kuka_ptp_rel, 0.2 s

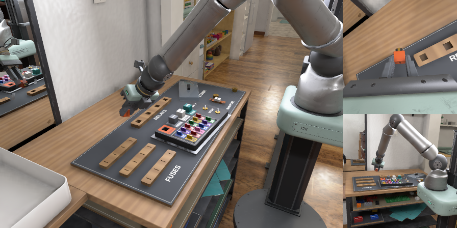R joints 36 45 -28 104 -34 4 -82, 328 -569 89, 2 -61 -79, -90 33 -28, 24. Torso joints 482. Base. Camera 948 -71 521, -77 -41 -49, -47 88 0

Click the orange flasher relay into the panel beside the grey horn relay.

PTP_REL {A1 6.64, A2 -4.65, A3 7.60, A4 2.51, A5 2.01, A6 0.57, A7 0.21}
GRIP(0.0)
